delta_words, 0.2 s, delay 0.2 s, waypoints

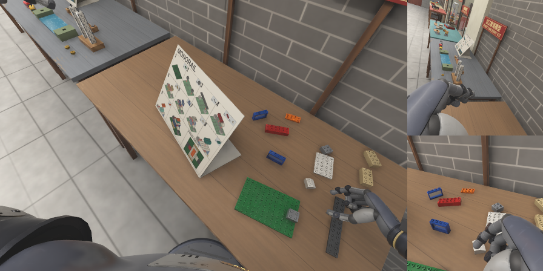R 358 544 152, -57 76 32, 49 1 87, 30, tips 15 16 124, 15 78 125, 6 44 74, -10 41 66, -21 39 59. L -278 120 370, 54 56 63, 72 8 -69, 96, tips 15 12 123, 21 -106 124, 4 -106 125, -13 -107 122, -28 -104 102. Base. Head 13 55. Camera 680, 0 82 57, 100 0 0

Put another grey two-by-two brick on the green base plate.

R right 61 up 55 away 48 tipnear 3 cw 7 tipright 5 open 1t500500500i500500500m500500499r500499500l500500500 L right 0
